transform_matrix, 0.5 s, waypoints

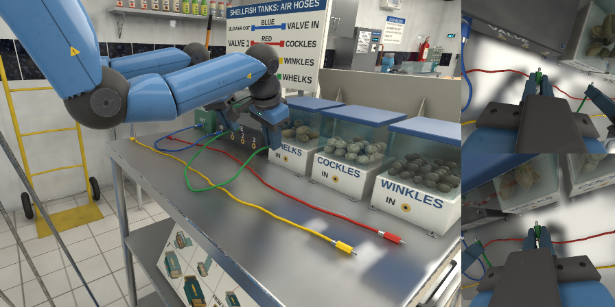R 621 -219 96, 42 14 -90, -8 -98 -19, 13. L 619 -49 100, 43 -20 -88, 10 -96 27, 13. Base. Camera 101 -689 324, 59 73 -35, 79 -62 3
right matrix: 0.904 -0.081 0.420 0.621 -0.153 -0.978 0.139 -0.219 0.400 -0.190 -0.897 0.096; gripper: 0.013
left matrix: 0.896 0.095 0.434 0.619 0.200 -0.959 -0.202 -0.049 0.397 0.267 -0.878 0.100; gripper: 0.013
base: 0.000 0.000 0.000

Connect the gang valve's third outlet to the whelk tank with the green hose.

right matrix: 0.913 -0.004 0.409 0.638 -0.086 -0.979 0.182 -0.210 0.400 -0.202 -0.894 0.043; gripper: 0.000
left matrix: 0.912 0.005 0.410 0.637 0.124 -0.957 -0.263 -0.069 0.391 0.291 -0.873 0.043; gripper: 0.000
